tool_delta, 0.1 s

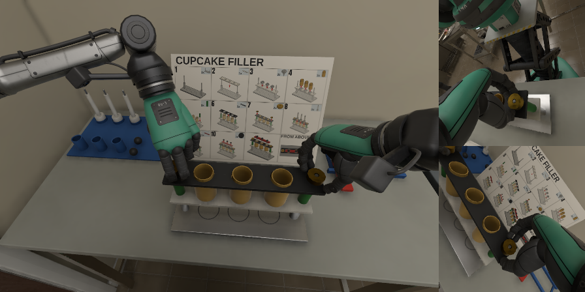R 174 329 218, 0 100 -1, -42 1 91, 39, tips 15 20 124, 23 74 125, 7 73 125, -10 40 66, -21 40 59. L -95 329 243, 1 100 0, -43 1 90, 20, tips 3 -31 122, 24 -68 125, 5 -65 125, -10 -44 56, -22 -42 51. Base. Head 11 43. Camera 1320, -1 75 66, 100 2 0

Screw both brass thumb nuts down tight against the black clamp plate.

R501500500500500500499t500500500i500500500m500500500r500500500l500500500 L503501500499500500503t502501500i500498500m501498499r500500500l501501500 B500500500
